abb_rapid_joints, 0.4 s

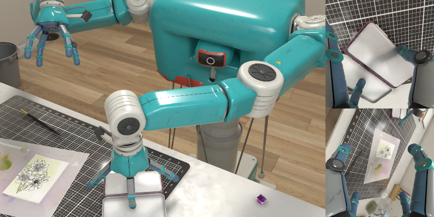R joints 55 65 0 123 85 -98 67, 472 -280 206, 54 37 -76, 84 -28 46, 124, tips 0 -69 124, 68 0 123, 0 68 123, -68 0 123. L joints 98 14 -64 38 -93 96 -102, 595 36 29, -8 -5 -100, -81 -57 10, 83, tips 0 46 123, 92 0 112, 0 -50 123, -96 0 108. Torso joints 250. Camera 1056 403 662, -69 -42 -59, -52 86 -1
T_ROB_R: MoveAbsJ [54.9,65.0,-0.2,123.0,84.8,-98.0,67.0], vmax, fine, tool0;
T_ROB_R: g_MoveTo 123.9;
T_ROB_R: Set_thumb [0.0,-69.0,123.6];
T_ROB_R: Set_index [68.3,0.0,123.4];
T_ROB_R: Set_middle [0.0,68.4,123.4];
T_ROB_R: Set_ring [-68.4,0.0,122.9];
T_ROB_L: MoveAbsJ [98.1,14.5,-63.5,38.1,-92.9,96.2,-101.7], vmax, fine, tool0;
T_ROB_L: g_MoveTo 82.6;
T_ROB_L: Set_thumb [0.0,46.4,123.3];
T_ROB_L: Set_index [92.3,0.0,112.0];
T_ROB_L: Set_middle [0.0,-49.6,123.3];
T_ROB_L: Set_ring [-96.2,0.0,108.4];
Set_torso [250.0];

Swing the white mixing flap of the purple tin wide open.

T_ROB_R: g_MoveTo 124.8;
T_ROB_R: Set_index [68.7,0.0,123.3];
T_ROB_R: Set_middle [0.0,68.7,123.3];
T_ROB_R: Set_ring [-68.3,0.0,122.9];
T_ROB_L: MoveAbsJ [99.6,17.1,-64.1,46.0,-93.9,97.2,-96.0], vmax, fine, tool0;
T_ROB_L: g_MoveTo 80.2;
T_ROB_L: Set_thumb [0.0,46.6,123.3];
T_ROB_L: Set_index [96.0,0.0,108.3];
T_ROB_L: Set_middle [0.0,-46.6,123.2];
T_ROB_L: Set_ring [-96.0,0.0,107.8];
